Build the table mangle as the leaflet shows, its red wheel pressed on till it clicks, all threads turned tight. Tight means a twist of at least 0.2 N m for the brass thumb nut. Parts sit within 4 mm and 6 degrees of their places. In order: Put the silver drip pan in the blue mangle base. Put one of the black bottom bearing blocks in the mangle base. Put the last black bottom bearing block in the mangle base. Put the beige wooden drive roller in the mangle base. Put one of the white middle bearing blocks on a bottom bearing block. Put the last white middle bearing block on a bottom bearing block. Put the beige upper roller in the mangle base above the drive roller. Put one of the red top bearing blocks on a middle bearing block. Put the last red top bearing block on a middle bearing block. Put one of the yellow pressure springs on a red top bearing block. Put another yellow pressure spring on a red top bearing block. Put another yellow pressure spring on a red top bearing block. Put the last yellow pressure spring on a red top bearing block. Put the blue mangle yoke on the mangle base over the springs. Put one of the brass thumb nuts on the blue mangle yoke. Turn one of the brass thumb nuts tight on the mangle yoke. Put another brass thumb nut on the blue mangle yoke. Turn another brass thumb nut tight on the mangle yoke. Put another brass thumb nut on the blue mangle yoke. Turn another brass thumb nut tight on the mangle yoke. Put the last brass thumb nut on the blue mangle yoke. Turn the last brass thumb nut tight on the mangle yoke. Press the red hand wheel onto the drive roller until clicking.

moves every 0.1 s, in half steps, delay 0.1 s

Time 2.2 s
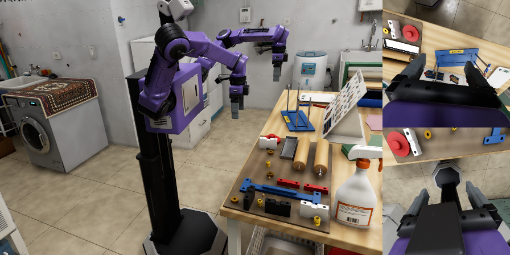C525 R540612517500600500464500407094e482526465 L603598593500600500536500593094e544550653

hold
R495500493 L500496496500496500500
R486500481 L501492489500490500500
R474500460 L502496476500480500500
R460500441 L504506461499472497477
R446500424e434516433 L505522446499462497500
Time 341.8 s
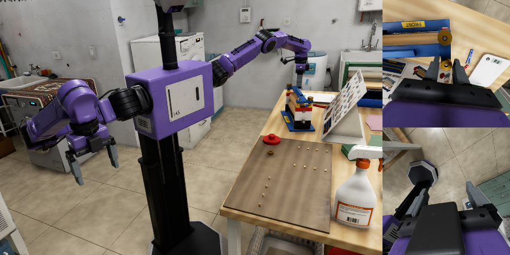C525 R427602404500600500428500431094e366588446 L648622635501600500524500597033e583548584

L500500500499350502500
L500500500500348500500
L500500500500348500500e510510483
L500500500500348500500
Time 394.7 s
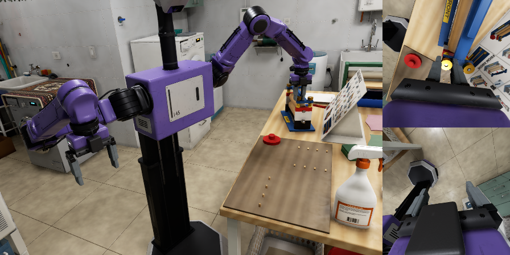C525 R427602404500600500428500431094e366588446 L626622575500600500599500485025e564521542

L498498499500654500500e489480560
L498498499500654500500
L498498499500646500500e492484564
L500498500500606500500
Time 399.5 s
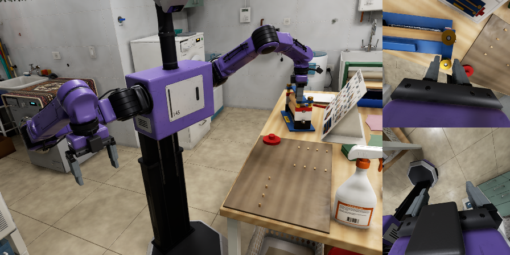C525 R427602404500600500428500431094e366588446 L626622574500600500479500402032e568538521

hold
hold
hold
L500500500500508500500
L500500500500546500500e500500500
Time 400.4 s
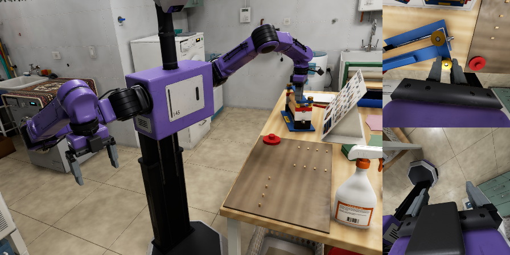C525 R427602404500600500428500431094e366588446 L626622575500600500437500422024e568537521

L499500497500652500500
L499500497500652500500e499488511
L499500497500654500500
L499500497500654500500e496486511
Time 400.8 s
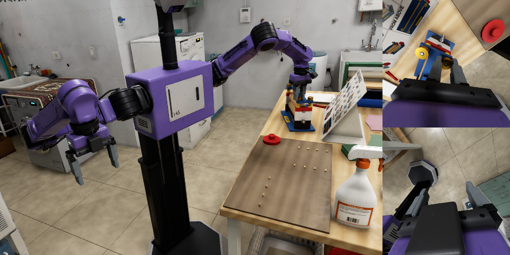C525 R427602404500600500428500431094e366588446 L626622575500600500400500494024e568535523

L497500496500654500500
L497500496500654500500e497484514
L497500496500654500500
L497500498500654500500e495482518
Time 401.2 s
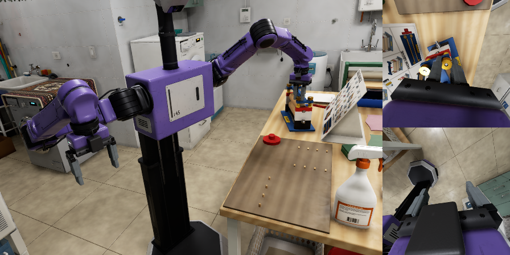C525 R427602404500600500428500431094e366588446 L626622575500600500429500571024e567533525

L497500498500654500500
L497500498500654500500
L497500498500654500500e493478526
L497500498500652500500
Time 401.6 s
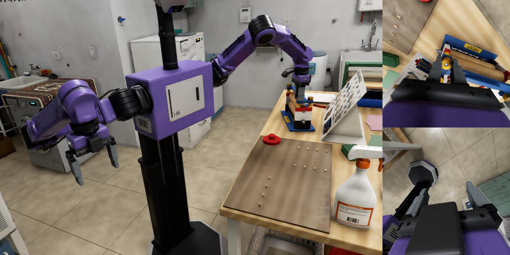C525 R427602404500600500428500431094e366588446 L626622575501600500505500600024e566530529

L497500498500654500500
L496500500500654500500e493474533
L496500500502654501500
L497498501502654501500
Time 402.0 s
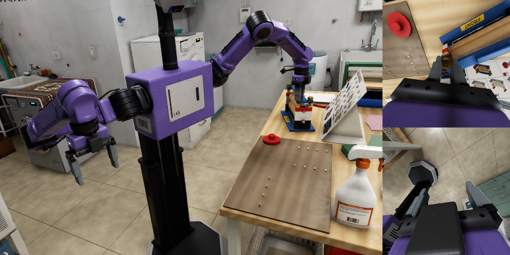C525 R427602404500600500428500431094e366588446 L626622574500600500578500563024e565526534

L497498501500652500500e490474543
L497498501500652500500
L497498501500654500500
L497498501500654500500e488476558
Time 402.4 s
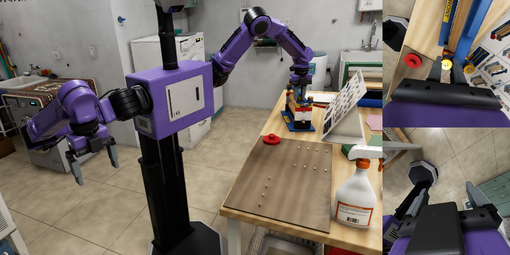C525 R427602404500600500428500431094e366588446 L626622574500600500599500485024e564522540

L499498502500654500500
L500498500500652500500e488480562
L500498500500646500500
L500498500500606500500
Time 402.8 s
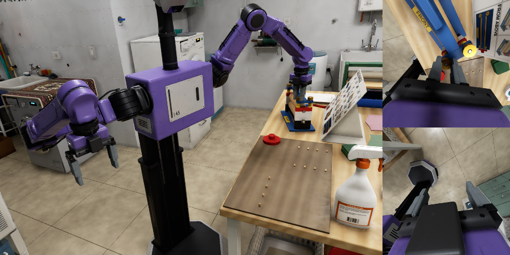C525 R427602404500600500428500431094e366588446 L626622575500600500555500416024e562518550

L500498500498562499500
hold
hold
hold
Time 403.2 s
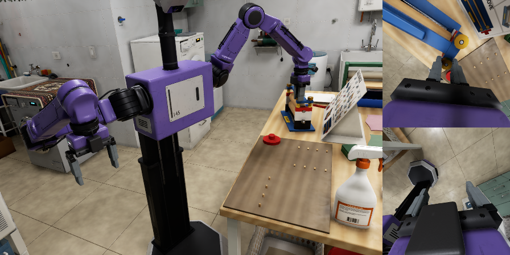C525 R427602404500600500428500431094e366588446 L626623575500600500521500402024e561517556

hold
L500498500500500500510
L500498500500500500509
hold
hold
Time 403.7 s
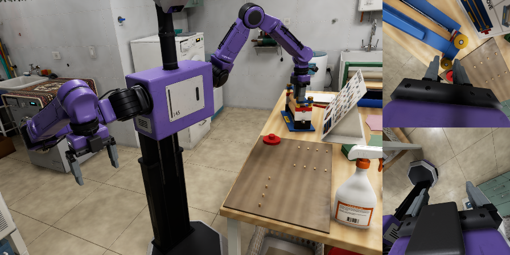C525 R427602404500600500428500431094e366588446 L626622575500600500521500402034e561517556

L500500500498474499500e503502483
L500500500498430499500
L500500500500388500500
L500500500500362500500e510518437
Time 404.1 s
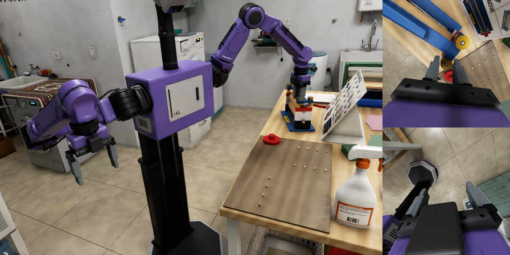C525 R427602404500600500428500431094e366588446 L626622575500600500532500405033e561517554

L501500498500352500500
L500500500500348500500e511524435
L500500500499348502500
L500500500500348500500e511528444
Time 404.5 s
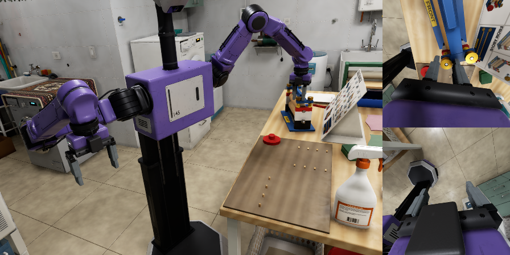C525 R427602404500600500428500431094e366588446 L626622574500600500589500455033e563520545

L500500500498348499500
L500500500500348500500e508528452
L500500500500348500500
L500500500499348502500e509528459
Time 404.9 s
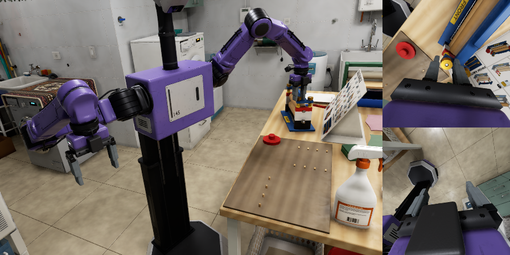C525 R427602404500600500428500431094e366588446 L626622575501600500593499536033e565524537

L500500500500346500500
L500500500500346500500e507526467
L500500500500346500500
L500500500498348499500e506524473
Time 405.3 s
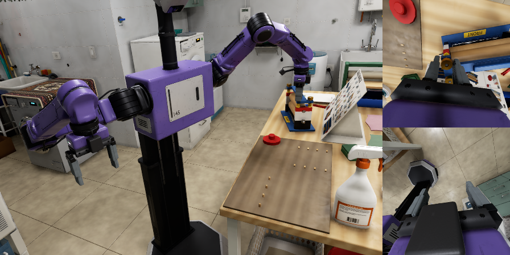C525 R427602404500600500428500431094e366588446 L626622574500600500536500593033e566528530

L500500500498348499500
L500500500500348500500e506524476
L500500500500348500500
L500500500500348500500e506520481
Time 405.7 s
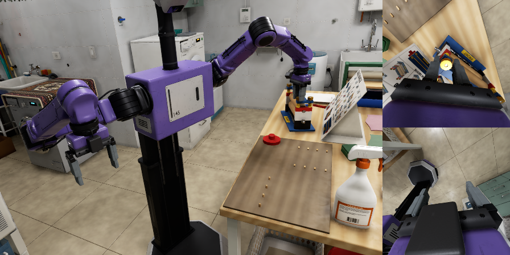C525 R427602404500600500428500431094e366588446 L626622575500600500455500589033e567532527

L500500500498346499500
L500500500498346499500e504518484
L500500500498346499500
L500500500500348500500e503518486
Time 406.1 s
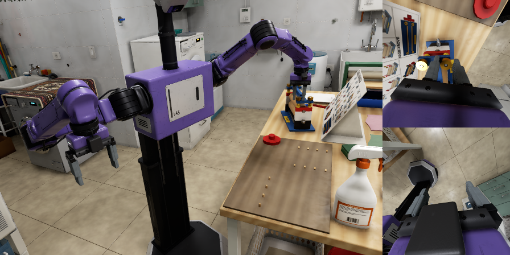C525 R427602404500600500428500431094e366588446 L626622574500600500403500526033e567534524

L500498500500348500500
L500498500499348502500e504516489
L500500500500346500500
L500500500500346500500e503514490
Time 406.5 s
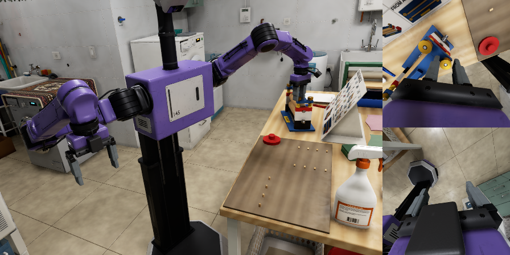C525 R427602404500600500428500431094e366588446 L626622574500600500416500446033e568537522

L500500500500372500500
L500500500500416500500
hold
hold
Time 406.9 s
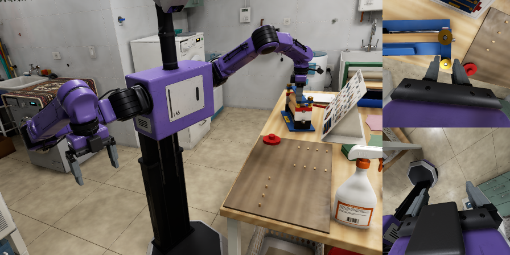C525 R427602404500600500428500431094e366588446 L626622574500600500473500404033e568538521

hold
hold
L500500500500500500483
hold
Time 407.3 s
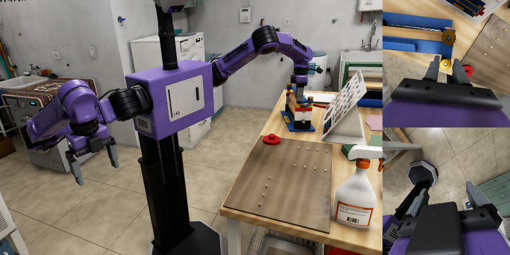C525 R427602404500600500428500431094e366588446 L626622574500600500479500402033e568538521

hold
hold
L498500499500508500500
L498500499500546500500e500500500
L498500499500592500500
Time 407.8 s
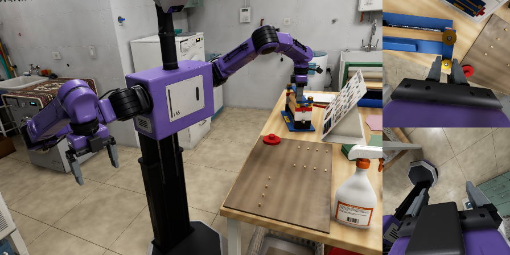C525 R427602404500600500428500431094e366588446 L626622575500600500478500403026e568538521

L498500499500628500500e500494504
L498500499500646500500
L499500497500652500500e498490508
L499500497500654500500
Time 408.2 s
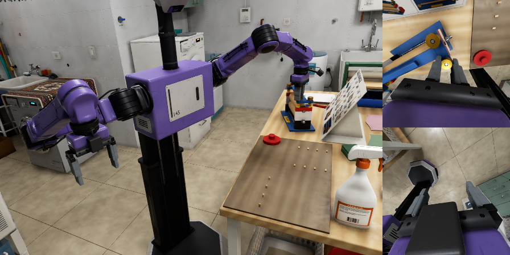C525 R427602404500600500428500431094e366588446 L626622575500600500423500436026e568537521

L499500497500656500500e497488510
L499500497500656500500
L499500497500656500500e497488510
L499500497500656500500
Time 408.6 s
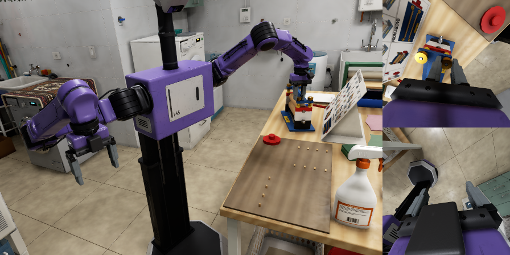C525 R427602404500600500428500431094e366588446 L626622575500600500401500515026e568535523

L497500498500654500500e497484514
L497500498500654500500
L497500498500654500500e495482518
L497500498500656500500
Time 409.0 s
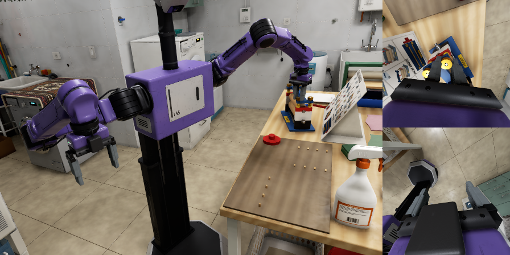C525 R427602404500600500428500431094e366588446 L626622575501600500445500583026e567533525

L497500498500656500500e495480522
L497500498500656500500
L497500498502656501500e494478527
L497500498502654501500
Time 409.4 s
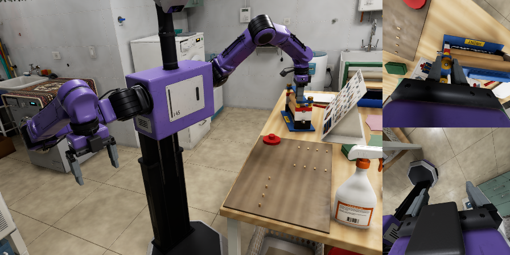C525 R427602404500600500428500431094e366588446 L626622575501600500525500597026e566529529

L497500498502654501500e492478530
L498500499500654500500
L497500501500656500500e493476537
L497500501500656500500
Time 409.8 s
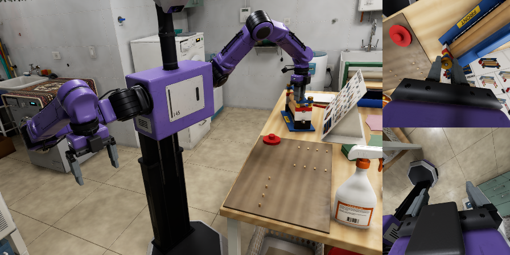C525 R427602404500600500428500431094e366588446 L626622575500600500589500546026e565526534

L497500501500656500500
L498500499500654500500e491474550
L498500499500654500500
L498500499500654500500e490478554
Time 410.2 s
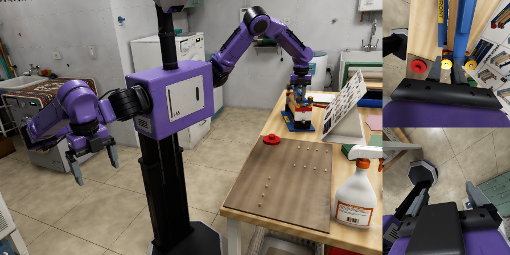C525 R427602404500600500428500431094e366588446 L626622575500600500594500465026e564522541

L498500499500654500500
L500498500500646500500
L500498500500608500500
hold
